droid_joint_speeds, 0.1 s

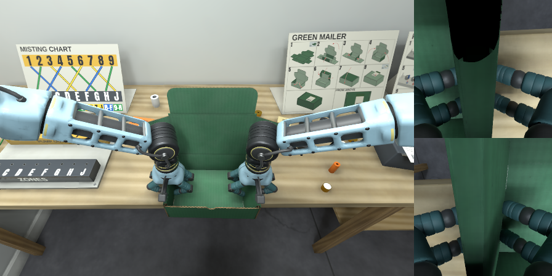R joints 104 32 -126 111 -90 61 167, 410 -128 15, 0 -4 -100, 3 100 -4, 22, tips 19 -13 107, 19 26 113, -19 26 113, -19 -13 106. L joints 104 25 -129 106 -87 57 163, 420 105 1, 1 3 -100, 4 100 3, 13, tips 19 14 109, 19 -15 109, -19 -15 109, -19 15 109. Torso joints 712. Base. Head 0 48. Camera 131 0 560, 66 0 -75, 0 -100 0

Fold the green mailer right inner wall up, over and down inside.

[0.00, 0.00, 0.01, -0.03, 0.02, 0.01, -0.03, 0.96, 0.000, 0.000, 0.000, 0.000, 0.000, 0.000, 0.000, 0.000, 0.000, 0.000, 0.016, -0.002, 0.00, 0.00, 0.00, 0.00, 0.00, 0.00, 0.00, 0.90, 0.000, 0.000, 0.000, 0.000, 0.000, 0.000, 0.000, 0.000, 0.000, 0.000, 0.000, 0.000, 0.000, 0.000, 0.000, 0.00, 0.00, 0.00]
